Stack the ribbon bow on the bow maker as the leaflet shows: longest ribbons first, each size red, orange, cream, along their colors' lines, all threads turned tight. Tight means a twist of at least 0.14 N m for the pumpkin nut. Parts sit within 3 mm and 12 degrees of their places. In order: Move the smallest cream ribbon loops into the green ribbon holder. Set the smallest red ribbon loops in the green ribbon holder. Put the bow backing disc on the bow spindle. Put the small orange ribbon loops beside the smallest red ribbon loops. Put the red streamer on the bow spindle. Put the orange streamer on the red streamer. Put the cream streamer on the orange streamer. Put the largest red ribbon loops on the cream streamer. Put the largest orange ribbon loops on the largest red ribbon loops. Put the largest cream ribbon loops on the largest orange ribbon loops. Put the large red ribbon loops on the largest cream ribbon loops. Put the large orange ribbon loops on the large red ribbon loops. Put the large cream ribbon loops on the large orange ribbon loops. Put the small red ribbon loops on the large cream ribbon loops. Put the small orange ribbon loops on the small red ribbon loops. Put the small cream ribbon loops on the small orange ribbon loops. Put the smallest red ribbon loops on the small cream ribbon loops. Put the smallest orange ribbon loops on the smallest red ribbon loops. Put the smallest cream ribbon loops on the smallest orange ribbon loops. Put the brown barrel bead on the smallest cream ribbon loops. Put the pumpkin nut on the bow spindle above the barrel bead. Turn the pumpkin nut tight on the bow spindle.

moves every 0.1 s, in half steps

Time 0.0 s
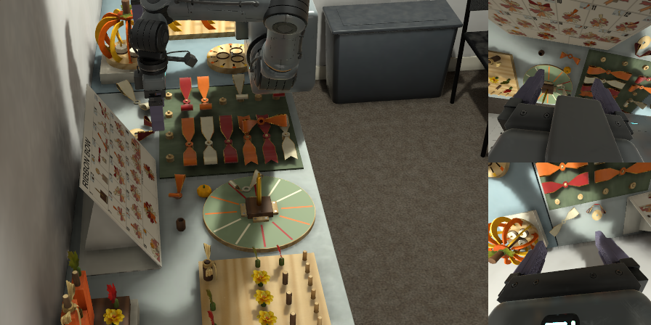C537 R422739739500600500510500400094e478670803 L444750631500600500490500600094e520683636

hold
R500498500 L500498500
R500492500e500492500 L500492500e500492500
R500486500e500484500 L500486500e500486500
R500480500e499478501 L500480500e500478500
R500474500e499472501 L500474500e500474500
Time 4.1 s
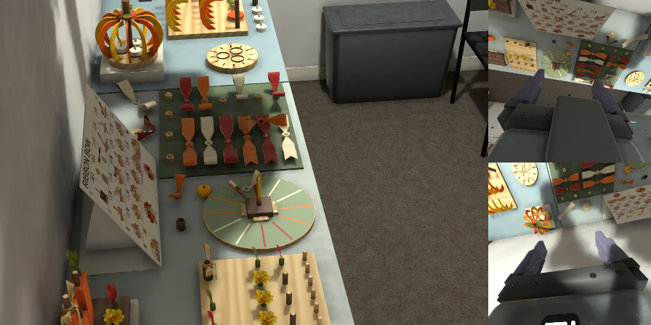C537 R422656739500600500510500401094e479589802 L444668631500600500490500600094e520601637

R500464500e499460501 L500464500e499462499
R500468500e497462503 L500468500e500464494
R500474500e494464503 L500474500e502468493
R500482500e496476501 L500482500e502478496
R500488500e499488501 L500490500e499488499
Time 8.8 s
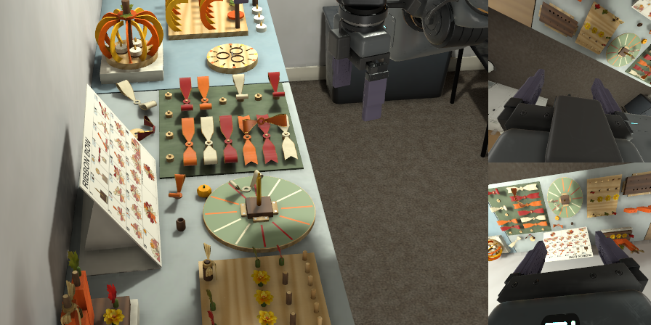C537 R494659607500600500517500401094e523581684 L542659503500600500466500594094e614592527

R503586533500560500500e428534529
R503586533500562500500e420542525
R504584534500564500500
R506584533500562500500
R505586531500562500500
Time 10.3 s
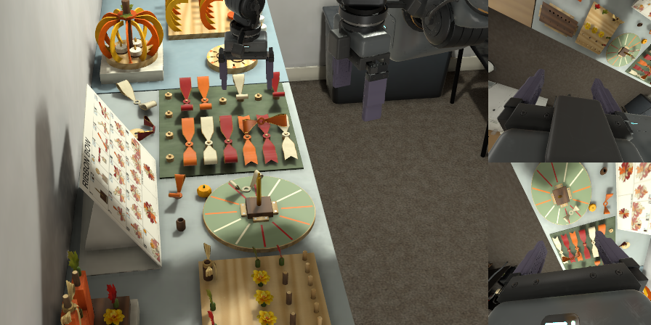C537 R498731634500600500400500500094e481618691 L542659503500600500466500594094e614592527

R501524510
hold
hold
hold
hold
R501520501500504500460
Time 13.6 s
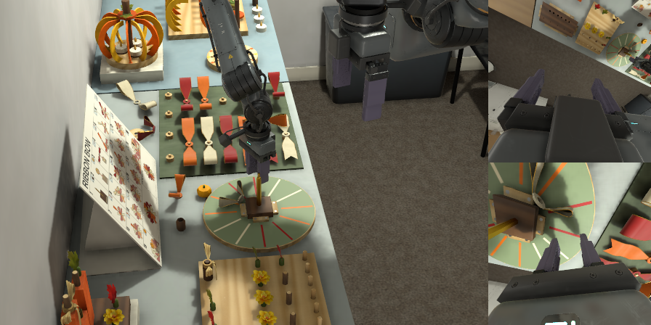C537 R503804641500600500443500582041e475689693 L542659503500600500466500594094e614592527

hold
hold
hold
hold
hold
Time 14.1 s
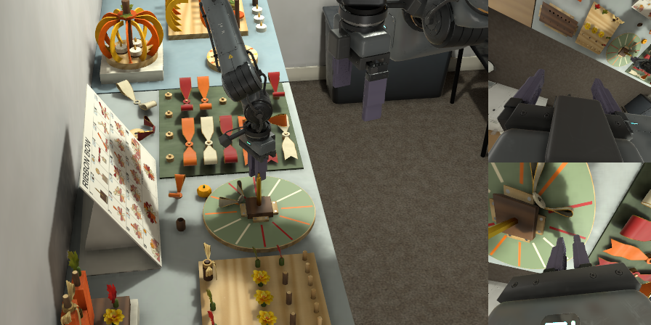C537 R503804641500600500443500582011e475688693 L542659503500600500466500594094e614592527

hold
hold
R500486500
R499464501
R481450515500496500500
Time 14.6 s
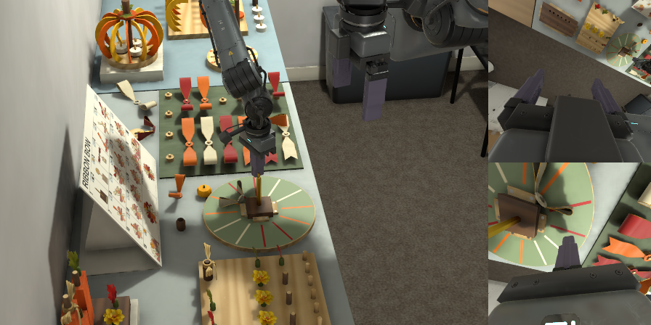C537 R503800641500600500443500582000e474686694 L542659503500600500466500594094e614592527

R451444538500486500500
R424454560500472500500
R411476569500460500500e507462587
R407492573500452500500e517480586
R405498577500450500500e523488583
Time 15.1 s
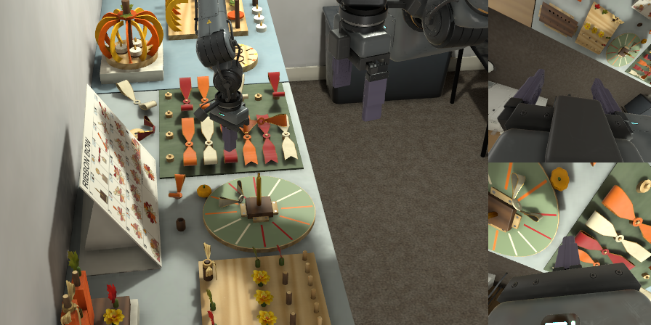C537 R483791657500600500421500562000e474674714 L542659503500600500466500594094e614592527

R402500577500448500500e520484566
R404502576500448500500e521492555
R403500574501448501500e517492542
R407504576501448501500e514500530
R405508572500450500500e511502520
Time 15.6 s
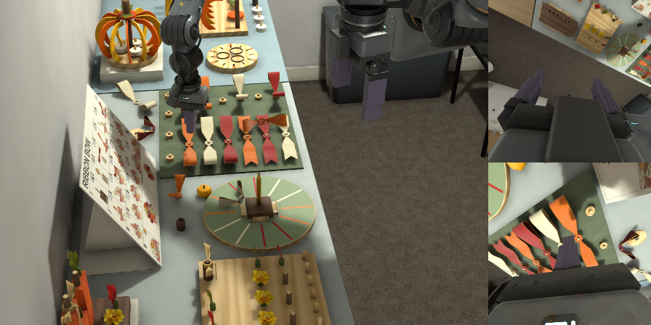C537 R456791678500600500401500517000e480672728 L542659503500600500466500594094e614592527

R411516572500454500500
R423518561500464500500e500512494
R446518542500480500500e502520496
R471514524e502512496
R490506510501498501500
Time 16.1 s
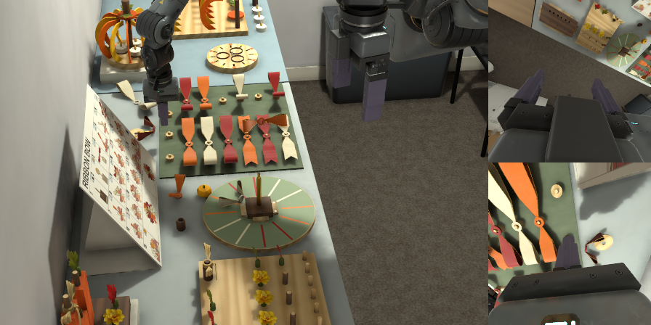C537 R439796693501600500400501490000e480675728 L542659503500600500466500594094e614592527

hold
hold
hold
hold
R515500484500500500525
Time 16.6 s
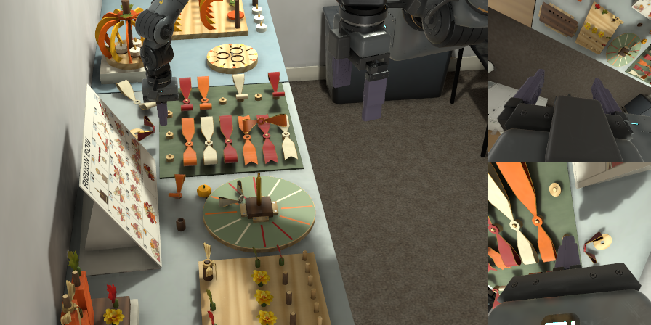C537 R438796693500600500401500490000e480675728 L542659503500600500466500594094e614591527

R531500463
R550500442501496501500
R563498427503492503500
R571500418503492503500
R574500415501492501500
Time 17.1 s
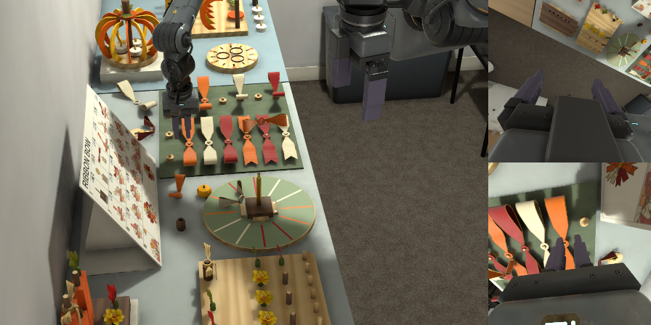C537 R455795674498600502401498484025e478676724 L542659503500600500466500594094e614591527

R575500414501492501500
R575500414503492503500
R574498415503492503500
R574498415501490501500e484514430
R574500415501490501500
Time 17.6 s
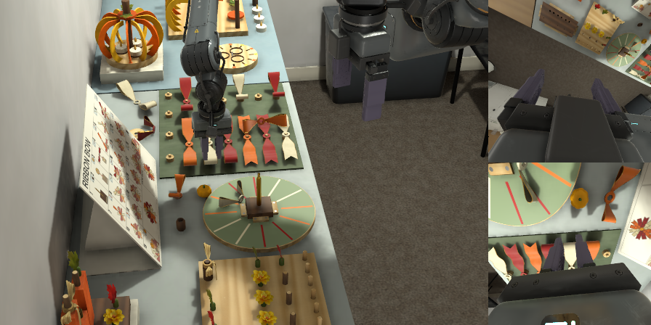C537 R476795650495600503403496476025e474681709 L542659503500600500466500594094e614592527

R572500416503492503500
R572500419501492504500
R566498425500494503500
R550498442501496501500
R533500462
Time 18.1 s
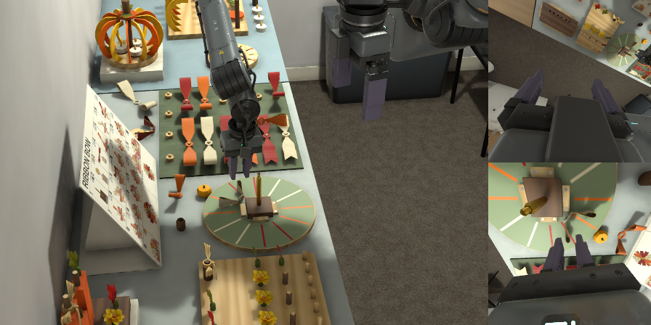C537 R493795630492600504405494470025e474687687 L542659503500600500466500594094e614592527

R516500482
hold
hold
hold
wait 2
R495516513501500499500
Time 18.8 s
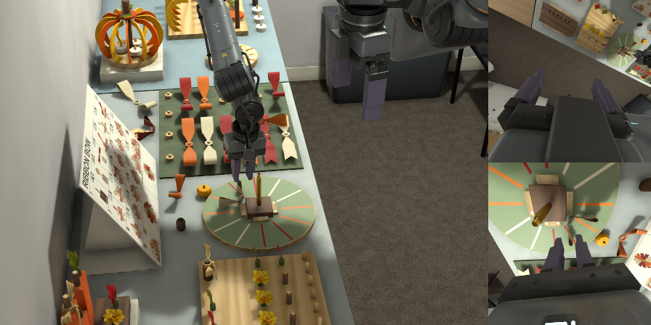C537 R494795629493600504405494470025e475688684 L542659503500600500466500594094e614592527

R491532525
R492540527501502499500
R492540521501502499500
R494538511
R497530506
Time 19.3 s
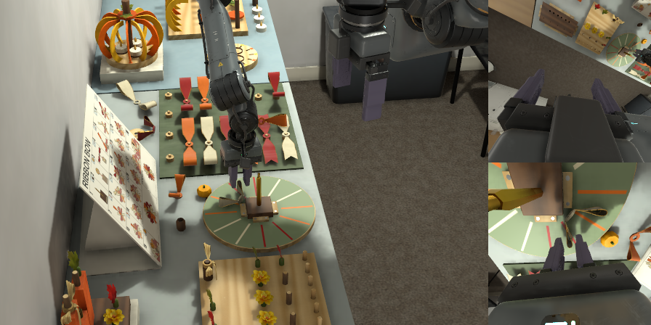C537 R492804634494600506404496471025e476693687 L542659503500600500466500594094e614592527

R500516500
hold
hold
R500500500500500500493 L500500500500500500493
hold
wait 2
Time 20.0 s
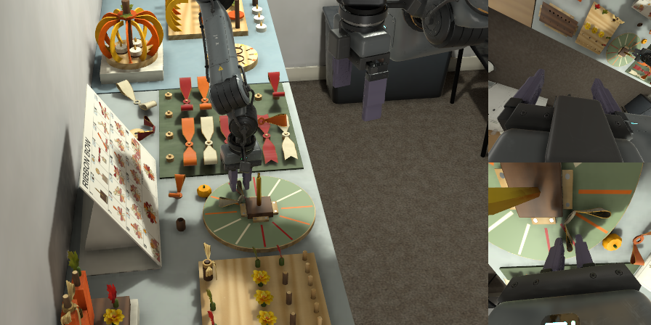C537 R492807634494600506404496471018e477694687 L542659503500600500466500594089e614592527

hold
R500498500500500500493 L500500500500500500493
hold
R499500501500500500496 L500500500500500500493
hold
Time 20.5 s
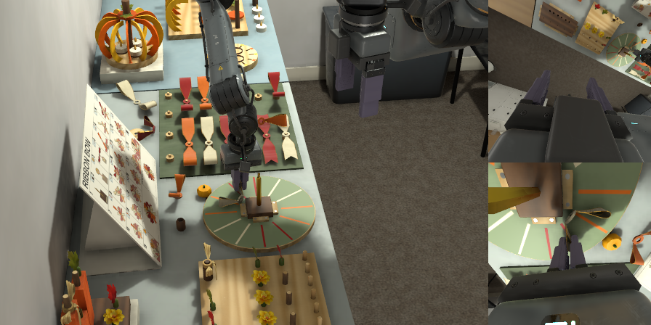C537 R492807634494600506404496471010e477694687 L542659503500600500466500594073e614592527

L500500500500500500493
hold
R500500500500500500497 L500500500500500500493
R500500500500500500497
R500500500500500500497 L500500500500500500493
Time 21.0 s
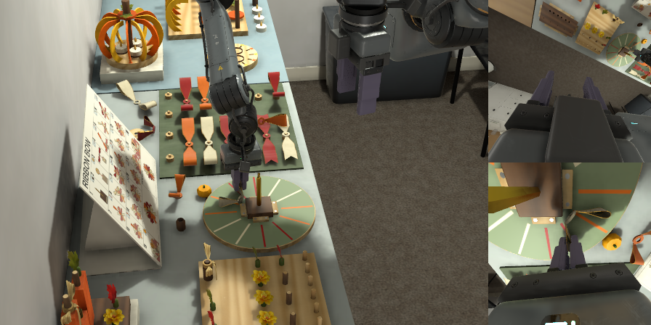C537 R492807634494600506404496471010e477694687 L542659503500600500466500594053e614592527

R500500500500500500497
R500500500500500500497 L500500500500500500493
R500500500500500500497
R500500500500500500497
R500500500500500500497
R500500500500500500497
R500500500500500500497
R500500500500500500497 L500500500500500500497
R500500500500500500497
R500500500500500500497
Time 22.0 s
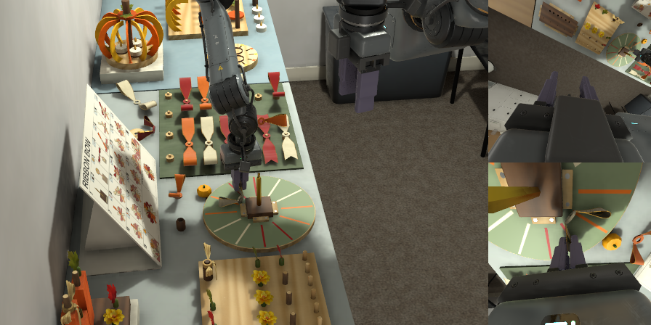C537 R492807634494600506404496471010e477694687 L542659503500600500466500594043e614592527

R500500500500500500497
R500500500500500500497
R500500500500500500497
R500500500500500500497
R500500500500500500497
R500500500500500500497
R500496500500500500497 L499504501
R499478499500500500497 L491520514501500501500e503498503
R499454496500496500497 L483542532506500503500e506508492
R493432484499482499497 L473566550517498509500
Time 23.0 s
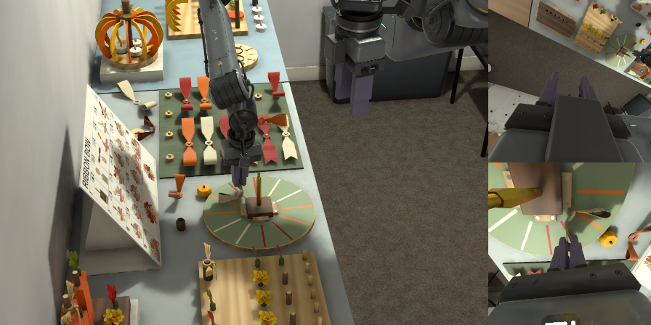C537 R491804634494600506404496471010e476691688 L541662506499600501466499594042e615592526

R488420470499464499497 L462584565528496515500
R486422461500448497497 L458592575536494518500
R486430458499440496497 L458592578540494520500
R486434456499438496497 L458592578542494521500
R485436454500436494497 L456594576543494523500
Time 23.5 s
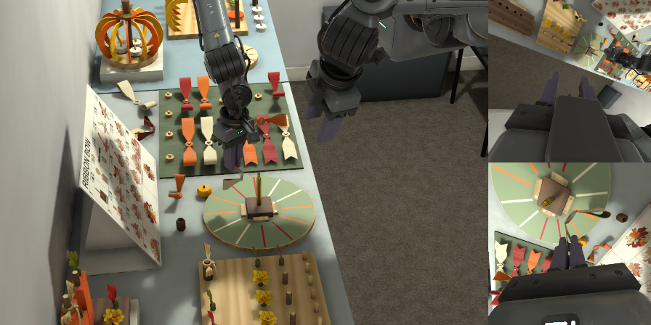C537 R488783625495600502426497433010e472676683 L530686525484594530464466587042e619620503

R482438451500436494497e496442466 L456592576543494523500
R480438453500436494497 L456590576543494523500e506652456
R483438453500438494497 L455590575542494524500
R486442456500444497497 L455590575542494524500
R487450463500460497497 L456588573543494523500
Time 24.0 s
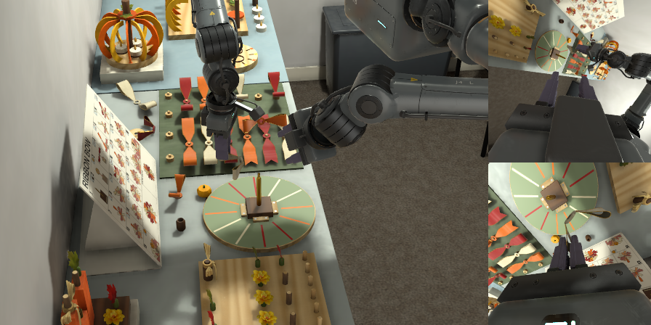C537 R483764611499600500482500402010e471661675 L517714548462565566473424559042e619657493

R490462471501478499497 L456588571542494521500
R493480484500490500497 L456590571542494521500
R499494496500498500497 L458590569540494523500
R500500503500500500497 L461590569540492523500
R500502500500500500497 L462588568540492520500
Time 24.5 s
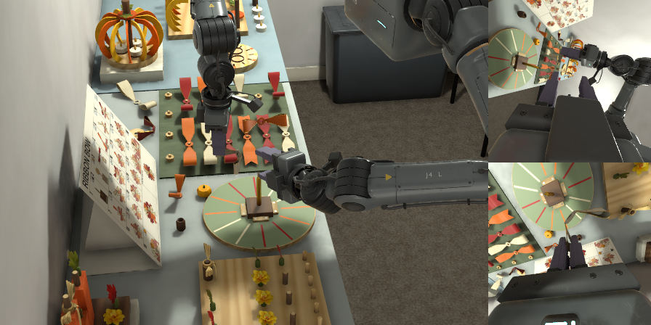C537 R482758607500600500493500400010e472657672 L505738568448525582489403522042e615698501

R500502500500500500497 L462588565536494518500
R500500500500500500497 L465582560528496515500
R499500501500500500497 L473564547517498509500
R500500500500500500497 L482544530506498503500
R500500497500500500497 L491524514
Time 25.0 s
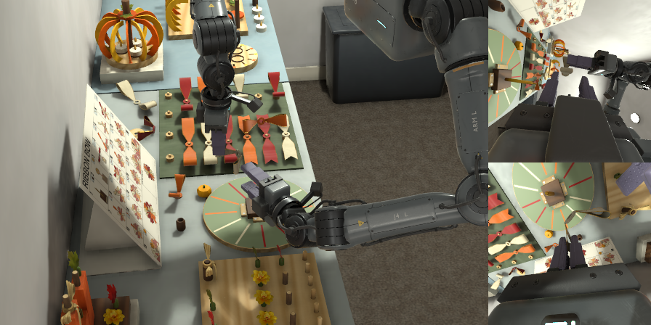C537 R482759607500600500493500400010e472657671 L497758583444500583500400500042e606721517

R501500499500500500497
R500500500500500500497
R500500500500500500497
R500500500500502500497
R500500500500500500497
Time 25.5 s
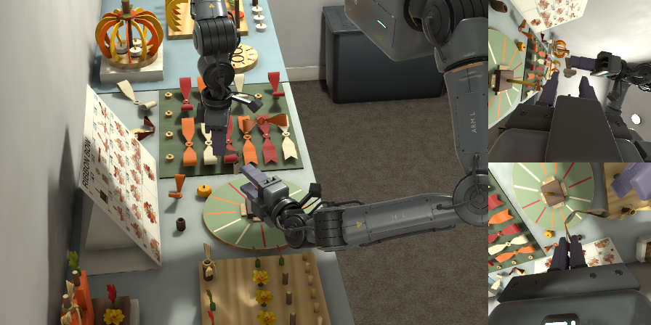C537 R482759607500600501493501400010e472657671 L496759583444500583500400500042e605721517

R500500500500500500497
R500500500500500500497
R500500500500500500497 L499500501
R500500500500500500497 L492498512
R500500500500500500497 L483498526
R499500501500500500497 L479498533
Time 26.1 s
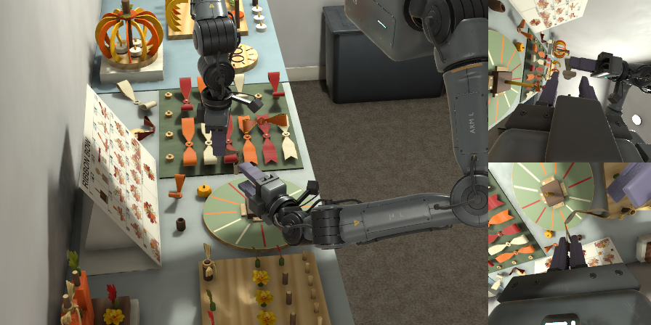C537 R482759607500600501493501400010e472657671 L494758586444500583500400500042e604723519

R499500501500500500497 L479500530499500501500
R500500500500500500497 L481500526
R500500500500500500497 L485500519
R500500500500500500497 L492500512
R500500500499500499497 L498500504
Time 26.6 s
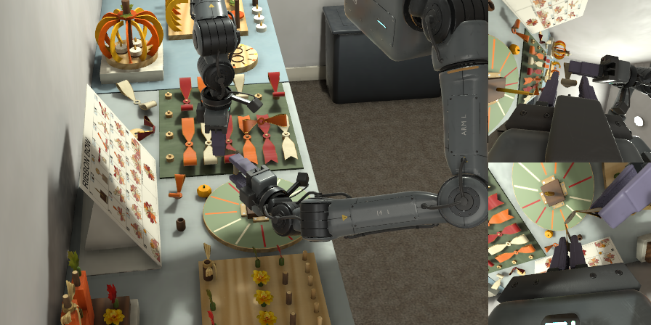C537 R482759607500600501493501400010e472657671 L490758593444500583501400501042e600726522

R501500499499500499497
R500500500500500500497
R500500500500500500497 L501500499500500500493
R500500500500500500497
R500500500500500500497
R500500500500500500497
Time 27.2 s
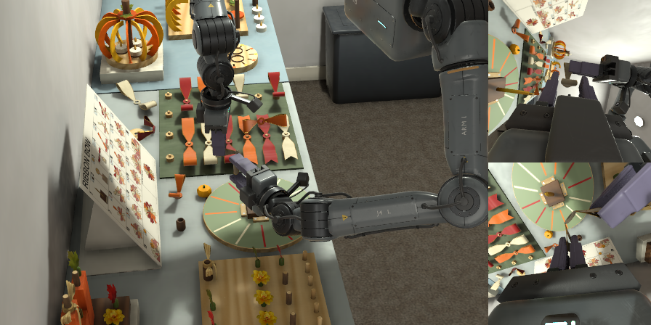C537 R482759607500600500493500400010e472657672 L490758592444500583501400501038e600726522

R500500500500500500497
R500500500500500500497 L500500500500500500493
R500500500500500500497
L499498501500500500493
hold
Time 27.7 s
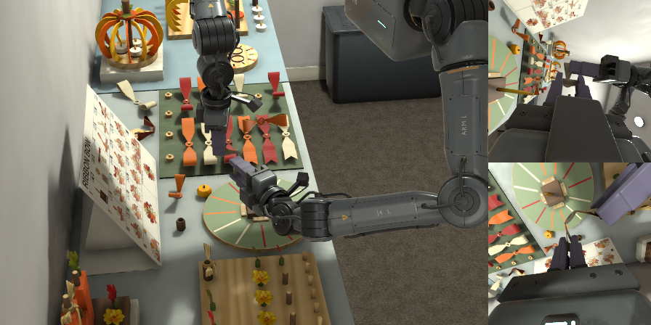C537 R482759607501600500493500400010e472657672 L490758593444501583500400501027e600726522

L500500500
L500500500
L500500500500500500493
hold
hold
R500500500500500500533
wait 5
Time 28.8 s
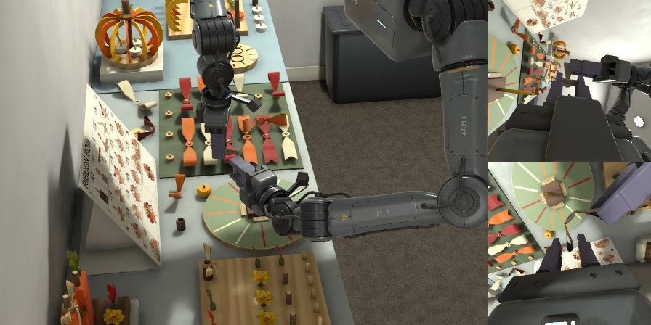C537 R482759607500600500493500400034e472657672 L490758593444501583500400501027e600726522

hold
hold
R500488500
R500470500e501474501
R500462500500510500500e503458500 L500500500497500506500
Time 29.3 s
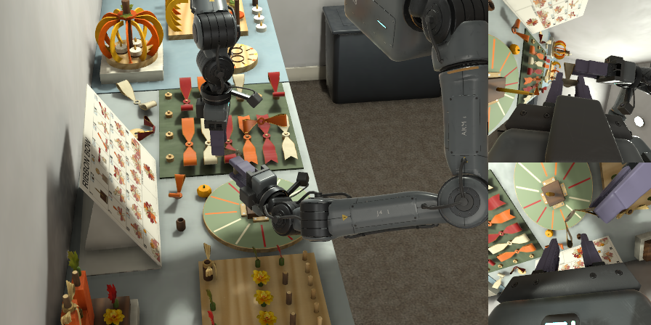C537 R482754607500600500492500400043e472654672 L490758593444500583501400501027e600726522

R500466500500526500500e503468500 L500500500488500517500
R499474499500542500500e501488501 L500500500479500530500
R499482499500552500500e498500507 L500500500472500543500
R499484499500556500500 L500500500466500551500
R500486500501556499500e500492503 L500500500461500555500
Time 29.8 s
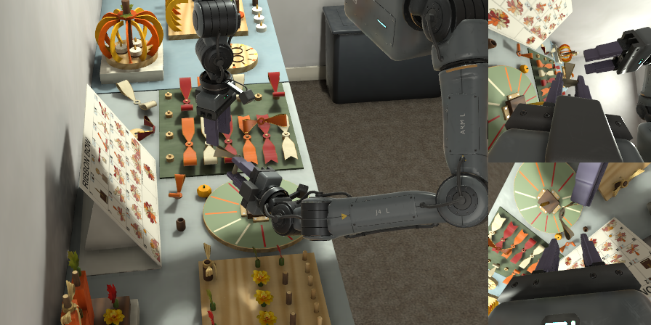C537 R481748606500600500449500414043e472651673 L490758593444500583537411526027e599724520

R499486499500556500500e504478496 L500500500461500558500
R499486499500554500500 L500500500461500558500
R499486499500546500500 L500500500461500558500
R499488499500534500500e500494503 L499500499460500557500
R499492499500520500500e501488499 L500500500460500557500
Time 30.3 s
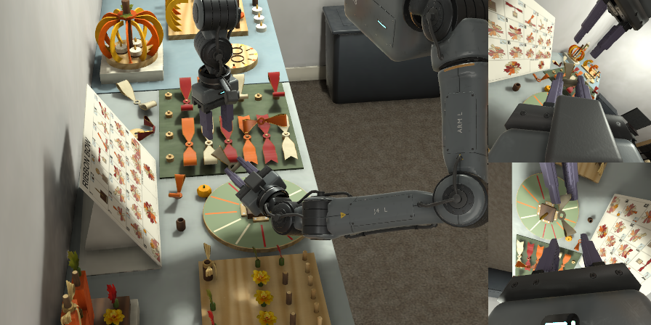C537 R481745606500600500418500442043e472648674 L490758592444501583575459552027e597721516

R500496500500508500500e501492499 L500500500463500554500
L500500500469500546500
R500500500 L500500500476500536500
L500500500485500522500
L500500500494500508500
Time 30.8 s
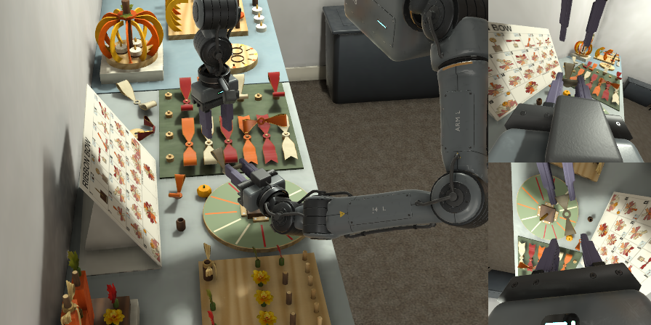C537 R481744606500600500417500444043e473646673 L490758593444501583583499556027e595719514

hold
L500500500
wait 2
R499522501502500496500
R497546500504500493500
R497558500507500493500
